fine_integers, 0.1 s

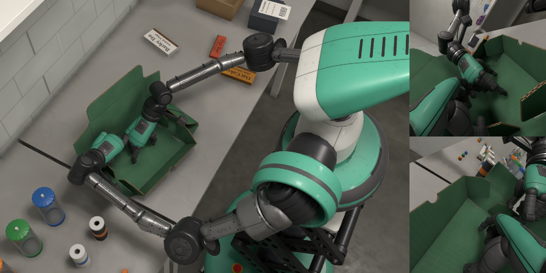R 503 115 17, -1 0 -100, 20 98 0, 50, tips 15 3 125, 15 92 125, 6 44 74, -10 41 66, -21 39 60. L 560 189 76, 26 -28 -93, 18 95 -24, 25, tips 17 -19 106, 17 -74 108, 6 -43 74, -10 -40 66, -22 -39 59. Base. Camera 70 706 1321, 19 -48 -85, -89 -46 6
50336,11535,1735,-3211,-31203,60,5011,1466,307,12471,1475,9249,12531,617,4387,7421,-957,4062,6571,-2143,3933,5978,55995,18932,7566,2141,28262,-3820,2452,1698,-1911,10614,1660,-7386,10796,624,-4341,7421,-1008,-3987,6594,-2156,-3914,5913,0,0,0

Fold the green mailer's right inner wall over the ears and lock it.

50387,10543,4296,-3347,-31186,61,4652,1453,579,12493,1475,9049,12531,617,4388,7432,-961,4061,6577,-2126,3935,5988,56066,18931,7271,2127,28288,-3888,2496,1761,-1844,10717,1636,-7432,10843,600,-4344,7468,-1014,-3999,6539,-2131,-3913,5913,6,6,3
